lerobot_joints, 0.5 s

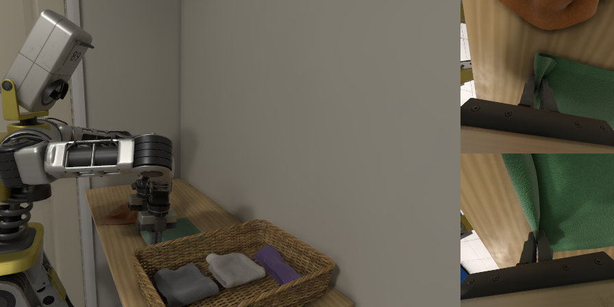R joints 99 30 -125 109 -86 61 -19, 364 -120 22, -11 -1 -99, 99 6 -11, 5. L joints 79 24 -100 104 83 -79 -5, 355 46 23, -11 -1 -99, 99 6 -11, 12. Torso joints 446. Base. Camera 181 -1028 532, 43 88 -21, 90 -43 4
{"right_j1.pos": 99.0, "right_j2.pos": 29.7, "right_j3.pos": -124.9, "right_j4.pos": 109.4, "right_j5.pos": -85.8, "right_j6.pos": 60.6, "right_j7.pos": -18.8, "right_grip.pos": 5, "left_j1.pos": 78.6, "left_j2.pos": 23.8, "left_j3.pos": -99.8, "left_j4.pos": 104.5, "left_j5.pos": 82.6, "left_j6.pos": -79.5, "left_j7.pos": -4.9, "left_grip.pos": 11, "t1.pos": 445.7, "forward.pos": 0.0, "left.pos": 0.0, "turn_left.pos": 0.0}

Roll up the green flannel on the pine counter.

{"right_j1.pos": 93.9, "right_j2.pos": 26.0, "right_j3.pos": -120.0, "right_j4.pos": 91.9, "right_j5.pos": -66.6, "right_j6.pos": 73.8, "right_j7.pos": -36.9, "right_grip.pos": 0, "left_j1.pos": 76.3, "left_j2.pos": 20.8, "left_j3.pos": -95.4, "left_j4.pos": 88.5, "left_j5.pos": 98.7, "left_j6.pos": -86.7, "left_j7.pos": -19.7, "left_grip.pos": 5, "t1.pos": 445.7, "forward.pos": 0.0, "left.pos": 0.0, "turn_left.pos": 0.0}
